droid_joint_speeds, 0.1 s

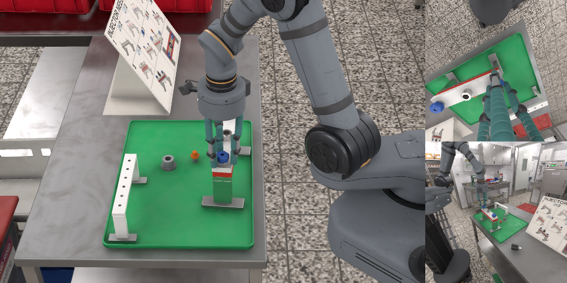R joints -45 48 21 123 -11 41 112, 475 94 148, 1 0 -100, -81 58 -1, 37. Torso joints 861. Camera -260 906 1090, 53 -56 -63, -74 -67 -3

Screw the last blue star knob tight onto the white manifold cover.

[0.30, -0.37, -0.05, 0.10, 0.03, -0.04, -1.89, 0.71, 0.000]
